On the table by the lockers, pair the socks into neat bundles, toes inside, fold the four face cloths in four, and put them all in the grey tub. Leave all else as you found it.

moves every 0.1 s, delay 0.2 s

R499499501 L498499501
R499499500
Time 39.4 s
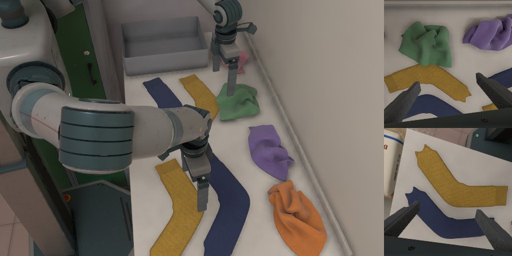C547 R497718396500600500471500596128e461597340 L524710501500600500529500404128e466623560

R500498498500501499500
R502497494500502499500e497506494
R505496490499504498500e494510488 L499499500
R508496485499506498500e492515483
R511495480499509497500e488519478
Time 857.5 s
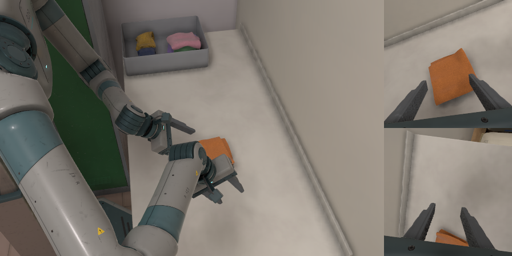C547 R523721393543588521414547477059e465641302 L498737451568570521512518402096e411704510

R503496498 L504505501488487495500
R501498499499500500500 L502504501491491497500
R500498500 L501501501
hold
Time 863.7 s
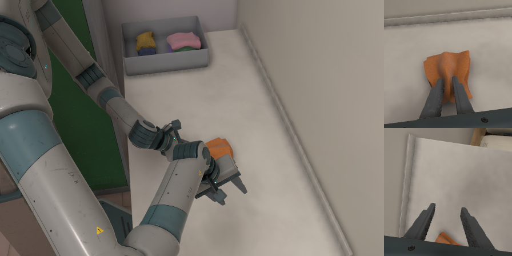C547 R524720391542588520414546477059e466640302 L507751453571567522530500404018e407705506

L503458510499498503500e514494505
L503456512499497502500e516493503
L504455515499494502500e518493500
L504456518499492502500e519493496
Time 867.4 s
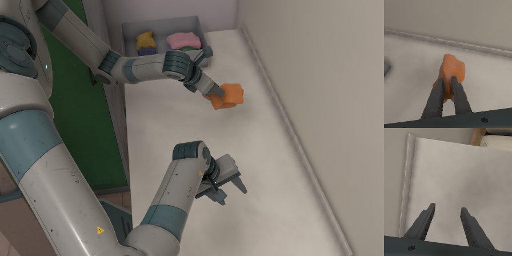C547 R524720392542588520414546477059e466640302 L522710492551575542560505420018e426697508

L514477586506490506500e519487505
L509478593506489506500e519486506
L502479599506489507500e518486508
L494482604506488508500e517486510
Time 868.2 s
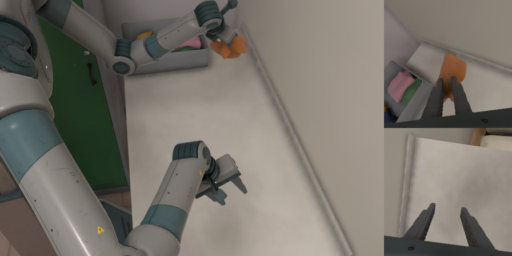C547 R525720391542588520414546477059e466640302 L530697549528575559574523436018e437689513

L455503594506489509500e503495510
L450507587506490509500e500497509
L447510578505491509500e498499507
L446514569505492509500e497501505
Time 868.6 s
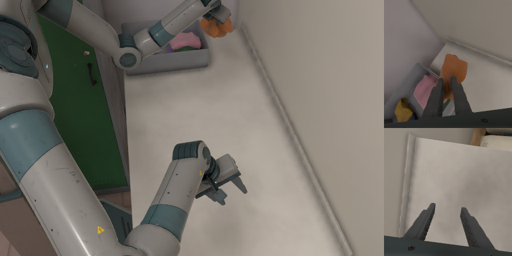C547 R525720392542588520414546477059e466640302 L520697583513574566578534447018e439686517

L447516560504493508500e496502503
L450518550503494507500e496503501
L454518541503495506500e496504500
L459517533503495505500e496504499
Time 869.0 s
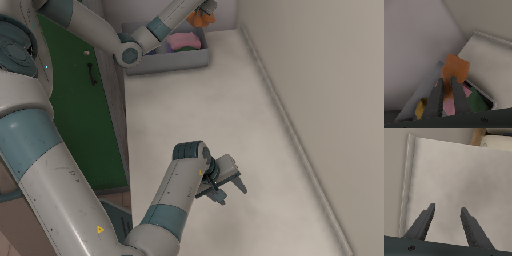C547 R524720392542588520414546477059e466639302 L504701607500571570579544456018e438687519

L465514526503496505500e496503499
L473512519502497504500e497502499
L480508513e498501500
L488505507e500501500
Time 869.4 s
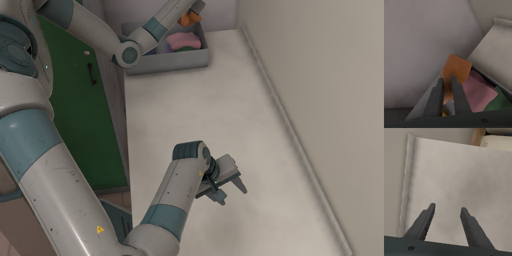C547 R524720391542588520414546477059e466639302 L491707620492569572578549462018e437688518

hold
hold
L498499501
hold
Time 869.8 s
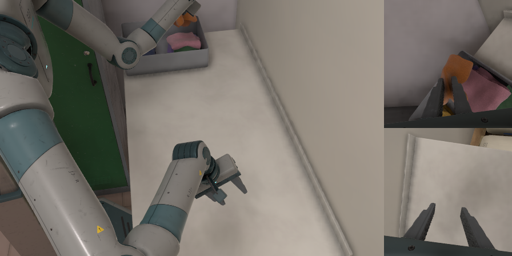C547 R524720392542588520414546477059e466640302 L487709623489568572577551463018e436689518

hold
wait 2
L498500501500504506500
L498500501499509512500
L498500502499512516500
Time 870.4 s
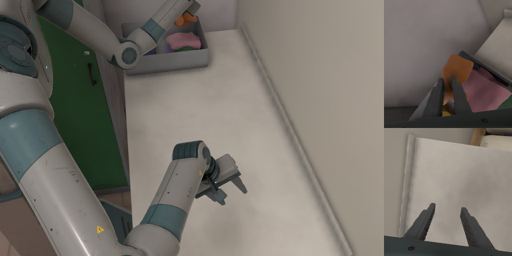C547 R524720392542588520414546477059e466640302 L487709623489568572577552463018e436689518

L499500502499514517500
L498500502499514517500
L498500502499515517500
L498500502499515517500
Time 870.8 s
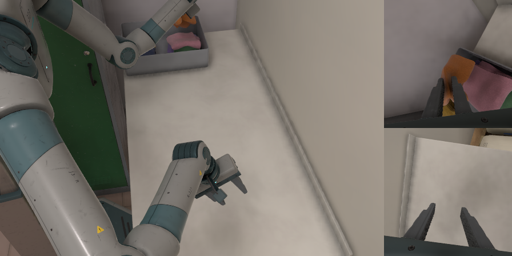C547 R524720392542588520414546477059e466640302 L487709624487566574559565452018e434690520

L498500501499515518500
L498500502499514518500
L498500502498514518500
L498500502498514517500
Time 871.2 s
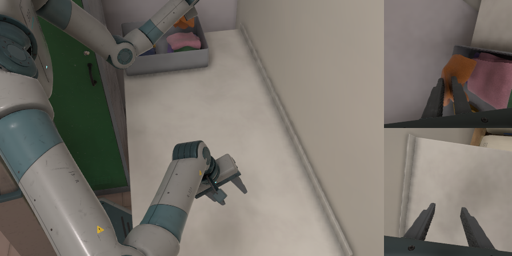C547 R524720391542588520414546477059e466640302 L486710624487564576539574444017e432691522

L499500502498515517500
L498500502499515517500
L498500502499515517500
L498500501499514517500
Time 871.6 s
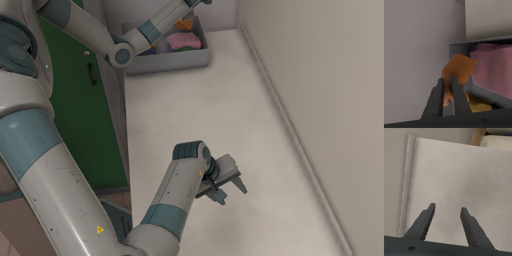C547 R524720391542588520414546477059e466640302 L486710625486562577510578439017e428692526

L498500502499514517500
L498499502499514518500
L498500502499514517500
L499500501499510512500
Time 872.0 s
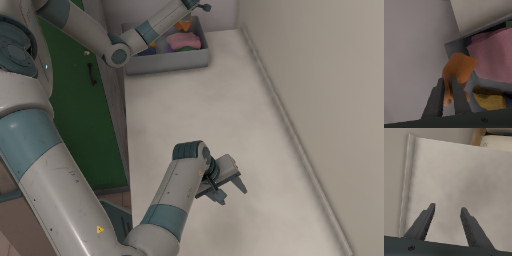C547 R524720391542588520414546477059e466640302 L486710625487560579485578439017e425693528

hold
hold
hold
hold
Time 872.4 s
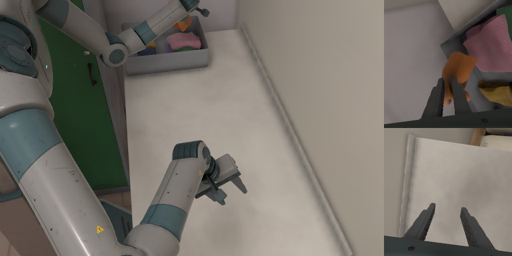C547 R524720392542588520414546477059e466640302 L486710625488559580471575440017e424693530

hold
hold
hold
hold
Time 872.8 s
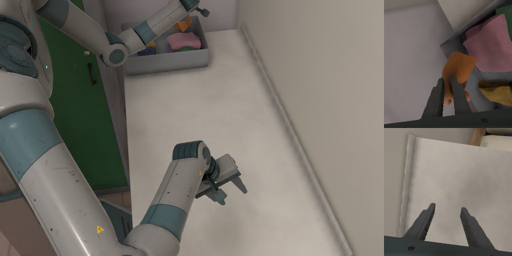C547 R524720392542588520414546477059e466640302 L486710625488559580471575440017e424693530

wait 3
L498499500500501501500
L498499501499502503500
L498499502498504505500e505498497
L499500503497507508500e508497495
L499500502496509512500e510496492
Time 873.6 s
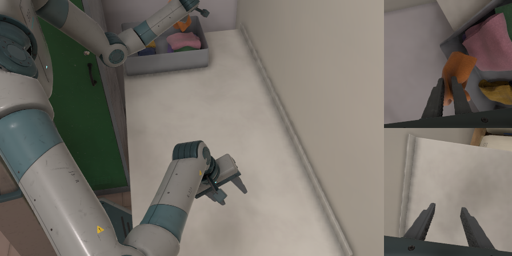C547 R524720392542588520414546477059e466640302 L486710626488559580468574440017e424693530

L498500503495512516500e511496492
L498500503495514519500e513495491
L498500504495516523500e514495490
L498500504496517526500e514495489
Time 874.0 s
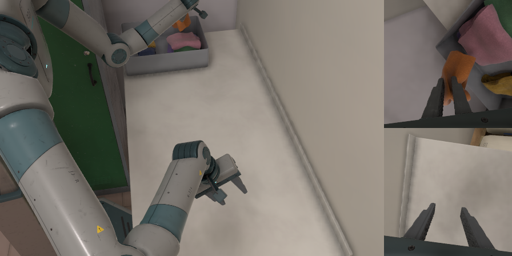C547 R524720392542588520414546477059e466639302 L486710626488561579453566442017e426693528

L497500503497519528500e513495488
L497501503498520530500e511497486
L497501503500520531490e509498485
L497502502502520531500e506500484
